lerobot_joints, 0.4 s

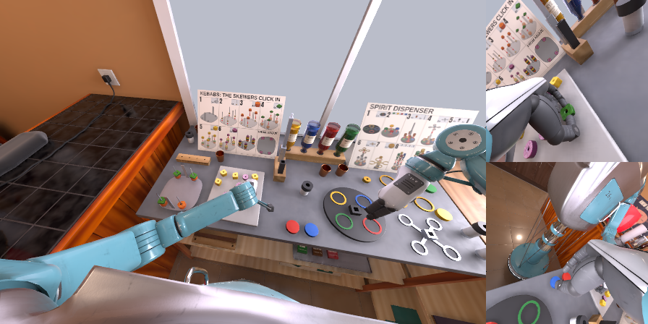R joints 42 59 -35 100 106 -105 -90, 347 -313 202, 0 0 -100, -59 81 0, 10, tips 15 29 124, 16 65 125, 6 44 74. L joints 28 10 -57 90 -5 -75 59, 451 29 8, 0 0 -100, -100 0 0, 10, tips 18 -28 106, 18 -63 108, 6 -44 70. Torso joints 427. Base. Head 9 49. Camera 111 11 621, 65 10 -75, 15 -99 0
{"right_j1.pos": 42.2, "right_j2.pos": 58.8, "right_j3.pos": -35.1, "right_j4.pos": 100.3, "right_j5.pos": 105.7, "right_j6.pos": -104.9, "right_j7.pos": -89.8, "right_grip.pos": 11, "right_thumb_x.pos": 15.3, "right_thumb_y.pos": 28.9, "right_thumb_z.pos": 124.4, "right_index_x.pos": 15.5, "right_index_y.pos": 64.6, "right_index_z.pos": 125.5, "right_middle_x.pos": 6.1, "right_middle_y.pos": 43.7, "right_middle_z.pos": 74.5, "left_j1.pos": 28.0, "left_j2.pos": 10.2, "left_j3.pos": -57.1, "left_j4.pos": 90.1, "left_j5.pos": -4.6, "left_j6.pos": -74.9, "left_j7.pos": 58.7, "left_grip.pos": 11, "left_thumb_x.pos": 17.6, "left_thumb_y.pos": -28.2, "left_thumb_z.pos": 106.4, "left_index_x.pos": 17.8, "left_index_y.pos": -63.2, "left_index_z.pos": 107.6, "left_middle_x.pos": 6.5, "left_middle_y.pos": -43.9, "left_middle_z.pos": 69.7, "t1.pos": 426.9, "forward.pos": 0.0, "left.pos": 0.0, "turn_left.pos": 0.0, "pan.pos": 8.5, "tilt.pos": 48.7}

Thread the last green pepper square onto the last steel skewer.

{"right_j1.pos": 42.2, "right_j2.pos": 58.8, "right_j3.pos": -35.1, "right_j4.pos": 100.3, "right_j5.pos": 105.7, "right_j6.pos": -104.9, "right_j7.pos": -89.8, "right_grip.pos": 11, "right_thumb_x.pos": 14.5, "right_thumb_y.pos": 29.0, "right_thumb_z.pos": 124.8, "right_index_x.pos": 14.9, "right_index_y.pos": 64.9, "right_index_z.pos": 125.9, "right_middle_x.pos": 6.0, "right_middle_y.pos": 43.6, "right_middle_z.pos": 73.9, "left_j1.pos": 28.5, "left_j2.pos": 12.7, "left_j3.pos": -55.0, "left_j4.pos": 98.5, "left_j5.pos": -2.1, "left_j6.pos": -81.5, "left_j7.pos": 56.2, "left_grip.pos": 0, "left_thumb_x.pos": 17.4, "left_thumb_y.pos": -33.6, "left_thumb_z.pos": 104.2, "left_index_x.pos": 19.0, "left_index_y.pos": -55.0, "left_index_z.pos": 104.2, "left_middle_x.pos": 6.5, "left_middle_y.pos": -43.9, "left_middle_z.pos": 64.8, "t1.pos": 426.9, "forward.pos": 0.0, "left.pos": 0.0, "turn_left.pos": 0.0, "pan.pos": 8.6, "tilt.pos": 48.7}
